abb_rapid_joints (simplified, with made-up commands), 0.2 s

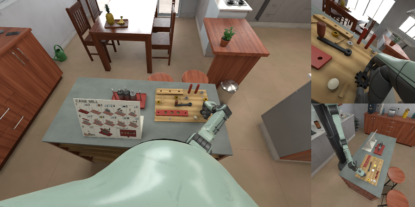R joints 33 32 49 30 -56 -49, 682 -269 14, -1 7 -100, 99 10 0, 33, tips 21 20 133, 21 92 134, 8 52 90, -14 49 79. Torso joints 802. Base. Head 11 56. Camera 99 13 910, 55 11 -83, 19 -98 0
MoveAbsJ [33.2,32.1,48.8,30.3,-56.4,-49.3], v10, fine, tool0;
g_MoveTo 32.8;
Set_thumb [20.9,20.1,133.2];
Set_index [21.0,91.5,134.2];
Set_middle [7.9,52.3,89.6];
Set_ring [-13.7,48.8,79.4];
Set_torso [802.1];
Set_base [0.0,0.0,0.0];
Set_head [10.9,55.9];

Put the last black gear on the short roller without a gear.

MoveAbsJ [33.2,32.0,48.0,30.8,-55.6,-49.9], v30, fine, tool0;
g_MoveTo 12.5;
Set_thumb [22.0,27.6,129.8];
Set_index [22.5,84.6,130.9];
Set_middle [7.9,52.3,89.7];
Set_ring [-13.7,48.8,79.0];
Set_base [0.2,0.0,0.0];
